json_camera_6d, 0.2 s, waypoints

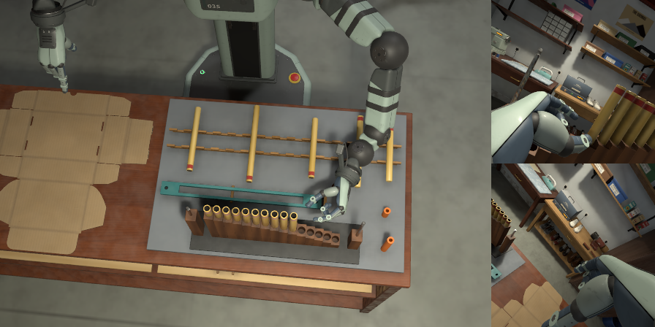R -373 -200 1291, 5 33 94, -10 94 -33, 60, tips 13 -11 103, 13 88 104, 5 37 63, -9 34 56. L 170 121 1533, -91 42 1, -37 -81 45, 17, tips 13 -18 104, 13 -60 105, 5 -36 62, -8 -34 55. Base. Camera 1664, -5 -33 -94
{"right": {"position": [-0.373, -0.200, 1.291], "rotation": [0.994, 0.073, -0.079, -0.096, 0.941, -0.326], "gripper": 0.060, "thumb": [0.013, -0.011, 0.103], "index": [0.013, 0.088, 0.104], "middle": [0.005, 0.037, 0.063], "ring": [-0.009, 0.034, 0.056]}, "left": {"position": [0.170, 0.121, 1.533], "rotation": [-0.200, -0.402, -0.894, -0.368, -0.815, 0.448], "gripper": 0.017, "thumb": [0.013, -0.018, 0.104], "index": [0.013, -0.060, 0.105], "middle": [0.005, -0.036, 0.062], "ring": [-0.008, -0.034, 0.055]}, "base": [0.000, 0.000, 0.000]}

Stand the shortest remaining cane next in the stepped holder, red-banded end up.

{"right": {"position": [-0.373, -0.200, 1.291], "rotation": [0.994, 0.073, -0.080, -0.096, 0.941, -0.325], "gripper": 0.060, "thumb": [0.013, -0.010, 0.103], "index": [0.013, 0.089, 0.104], "middle": [0.005, 0.037, 0.062], "ring": [-0.009, 0.034, 0.056]}, "left": {"position": [0.195, 0.102, 1.545], "rotation": [-0.363, -0.485, -0.795, -0.197, -0.795, 0.574], "gripper": 0.017, "thumb": [0.013, -0.018, 0.104], "index": [0.013, -0.060, 0.105], "middle": [0.005, -0.036, 0.062], "ring": [-0.008, -0.034, 0.054]}, "base": [0.000, 0.000, 0.000]}
